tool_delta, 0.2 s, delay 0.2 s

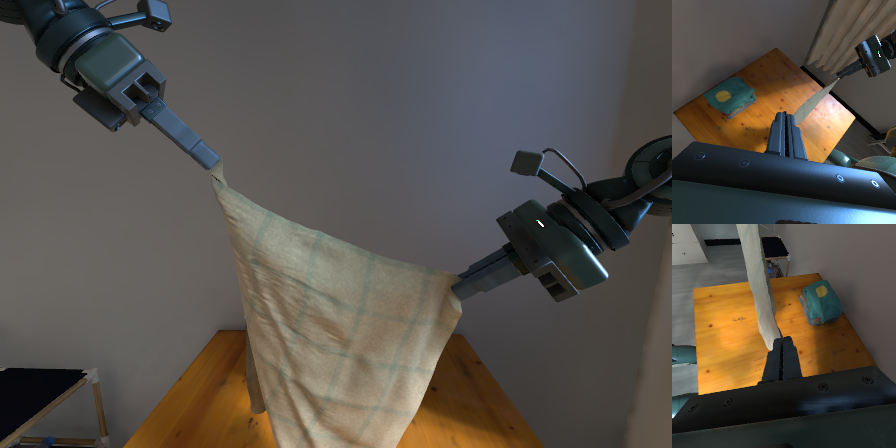R 158 136 326, -68 64 35, 20 -30 93, 2. L -156 -20 343, 59 70 40, 54 1 -84, 2. Base. Head 0 10. Camera 1264, 0 18 98, 100 0 0

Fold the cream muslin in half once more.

R519494475497483493501 L468508505502488527501 B500500500
